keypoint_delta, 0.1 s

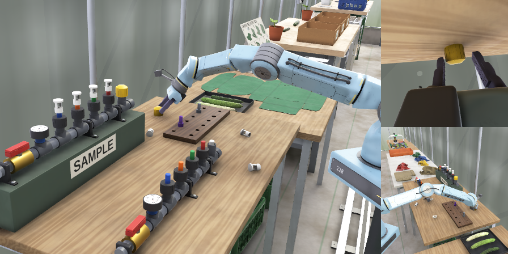R -84 541 1546, -64 77 -8, 12 -1 -99, 48. Base. Camera 571, 2 37 93, 100 -5 0

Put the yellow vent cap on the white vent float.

R493509498500500500500500500 B500500500
